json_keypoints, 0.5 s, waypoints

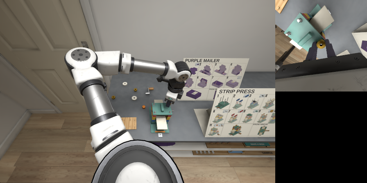R 596 -175 155, 0 0 -100, 89 -46 0, 26. Base. Head 0 50. Camera 247 0 670, 64 0 -77, 0 -100 0
{"arm": {"points": [596.1, -174.9, 275.2, 575.5, -164.6, 155.2, 616.5, -185.7, 155.2]}, "base": [0.0, 0.0, 0.000], "head": [0.001, 0.874]}

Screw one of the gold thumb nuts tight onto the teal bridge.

{"arm": {"points": [595.9, -175.0, 275.9, 586.1, -156.9, 155.9, 605.2, -193.3, 155.9]}, "base": [0.2, 0.7, 0.000], "head": [0.007, 0.865]}
